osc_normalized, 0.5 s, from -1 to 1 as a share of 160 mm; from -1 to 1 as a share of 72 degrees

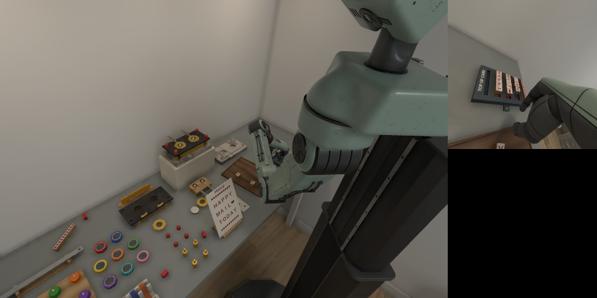R -21 -565 100, -10 6 -99, -98 -19 8, 15, tips 20 32 148, 21 80 150, 8 52 90, -13 49 79. Base. Camera 328 411 931, -5 -79 -62, -100 2 5

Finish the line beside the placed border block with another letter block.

[0.273, 0.107, -0.035, 0.108, -0.018, 0.263, 0.75, 0.000, 0.000, 0.000, 0.000, 0.000, 0.000, 0.000, 0.000, 0.000, 0.000, 0.000, 0.000, 0.000, 0.000, 0.000]
